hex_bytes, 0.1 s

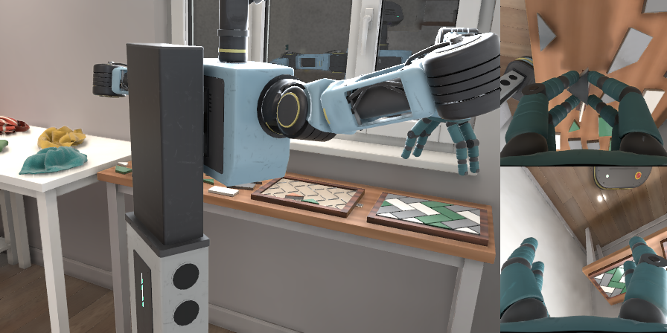R 387 230 874, 0 100 0, -54 0 84, 112, tips 19 -66 131, 19 66 131, -19 66 131, -19 -66 131. L -300 416 1582, 1 100 0, 31 0 95, 8, tips 18 12 130, 19 -13 131, -19 -12 130, -19 13 130. Base. Camera 506, 1 28 96, 100 -3 0

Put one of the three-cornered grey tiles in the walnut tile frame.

8007FC80180080080000080080080080080080080080080080080080069E7F27E67F67EC8E1FFF800800800800800800800800800800800800800800800
